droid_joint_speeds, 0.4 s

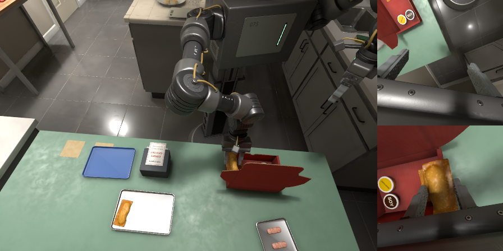R joints 92 24 -116 117 -71 -30 18, 504 -200 112, 35 -8 -93, -27 -96 -2, 48. L joints 146 14 -127 112 -50 43 -139, 454 130 424, 0 0 -100, -57 82 0, 110. Torso joints 854. Base. Camera 807 -470 866, -57 14 -81, 21 98 2

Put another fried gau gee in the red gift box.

[0.00, -0.60, -0.09, -0.59, 0.12, 0.28, 0.08, 0.57, 0.01, -0.01, 0.00, -0.02, -0.01, 0.03, -0.01, 0.00, -0.009, 0.000, 0.000, 0.000]
